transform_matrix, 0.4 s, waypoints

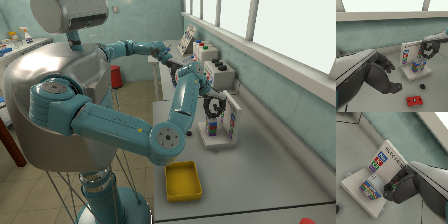R 566 -42 136, 0 0 -100, 99 15 0, 10, tips 15 28 124, 15 63 125, 7 44 71. L 466 184 190, 0 -64 -76, -100 0 0, 43, tips 15 -18 124, 21 -75 126, 4 -76 125. Base. Camera 351 -695 561, 4 86 -51, 100 -8 -6
right matrix: -0.153 0.988 0.003 0.566 0.988 0.153 0.001 -0.042 0.000 0.004 -1.000 0.136; gripper: 0.010; thumb: 0.015 0.028 0.124; index: 0.015 0.063 0.125; middle: 0.007 0.044 0.071
left matrix: -0.002 -1.000 -0.003 0.466 -0.764 0.003 -0.645 0.184 0.645 0.001 -0.764 0.190; gripper: 0.043; thumb: 0.015 -0.018 0.124; index: 0.021 -0.075 0.126; middle: 0.004 -0.076 0.125
base: 0.000 0.000 0.000

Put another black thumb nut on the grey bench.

right matrix: -0.300 0.954 0.006 0.566 0.954 0.300 0.003 -0.042 0.001 0.006 -1.000 0.147; gripper: 0.000; thumb: 0.016 0.045 0.120; index: 0.018 0.048 0.120; middle: 0.007 0.044 0.066
left matrix: -0.001 -1.000 -0.003 0.466 -0.764 0.003 -0.645 0.184 0.645 0.001 -0.764 0.190; index: 0.021 -0.076 0.126
